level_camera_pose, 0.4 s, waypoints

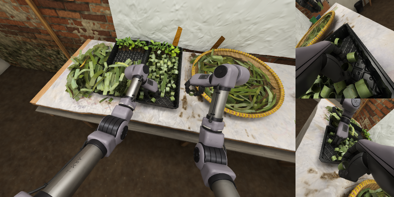R 237 548 351, 0 100 0, -81 0 59, 23, tips 14 27 124, 22 64 125, 5 66 125, -12 42 59, -27 39 54. L 23 688 415, 0 100 0, -99 0 12, 23, tips 15 -27 124, 22 -65 125, 5 -65 125, -12 -42 59, -28 -39 54. Base. Head 11 60. Camera 711, 0 87 50, 100 0 0
R559637338500600500419500559023t500500500i500500500m500500500r500500500l500500500 L506672354500600500401500512023t500500500i500500500m500500500r500500500l500500500 B500500500 E500500

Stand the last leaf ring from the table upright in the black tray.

R559637338500600500419500559008t502504499i500497499m500498499l500500501 L506672354500600500401500512024t500501500i500499500m500499500l500500501
